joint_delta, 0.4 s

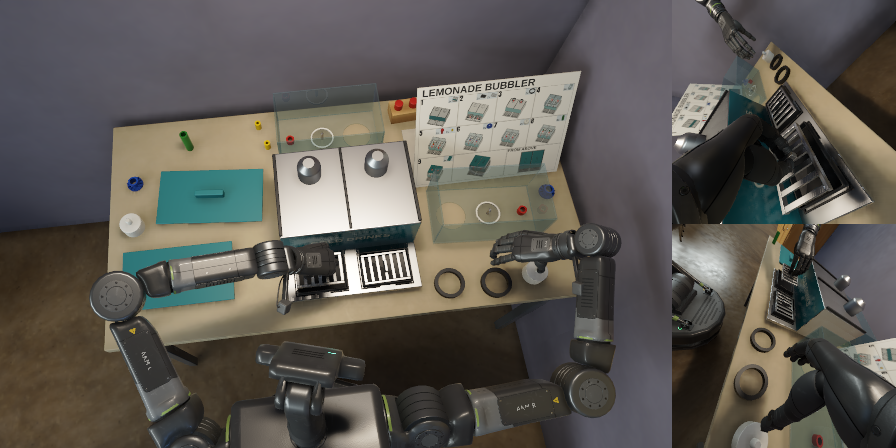R joints 156 91 -125 78 122 -98 -75, 409 -539 127, -1 -2 -100, 35 94 -2, 96, tips 15 -9 124, 21 103 125, 4 104 125, -13 104 122, -28 102 103. L joints 127 24 -105 110 99 -40 -9, 464 -58 96, 20 1 -98, 1 100 1, 4, tips 15 -38 124, 20 -56 125, 4 -57 125, -12 -52 122, -28 -54 109. Torso joints 113. Base. Camera 98 -47 1343, 36 -5 -93, -12 -99 1

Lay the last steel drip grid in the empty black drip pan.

R353533531556519583418499t500500500i500501500m500500500r500501500l500500500 L488501500503483502507496t501490496i500507497m500504498r500500500l500499500 B500500500
